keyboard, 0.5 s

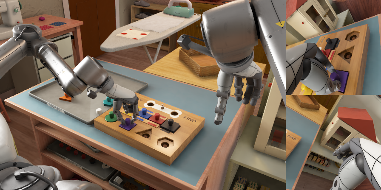R 203 320 500, 0 100 0, 71 0 70, 104, tips 9 -10 133, 25 112 135, 7 113 135, -11 113 131. L -49 549 761, 5 100 1, -99 5 -11, 7, tips 16 -34 134, 17 -66 136, 7 -48 73, -11 -45 65. Camera 611, 0 50 87, 100 -1 0

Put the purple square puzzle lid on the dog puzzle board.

L> f1 s1 thumb -1 6 1 index -1 -6 2 ring 0 0 1
